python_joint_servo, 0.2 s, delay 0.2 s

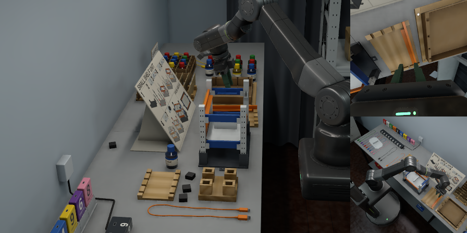R joints 46 63 51 -14 72 -30, 436 -548 143, -23 -9 -97, -16 -98 13, 28. Torso joints 526. Base. Camera 283 1454 936, 17 -89 -42, -98 -17 -5
arm.servo_j([0.797, 1.108, 0.895, -0.243, 1.250, -0.530])
arm.gripper.move(0.028)
torso.move(0.526)
base.move(0.000, 0.000, 0.000)

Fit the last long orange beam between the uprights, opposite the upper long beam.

arm.servo_j([0.819, 1.206, 0.913, -0.301, 1.057, -0.707])
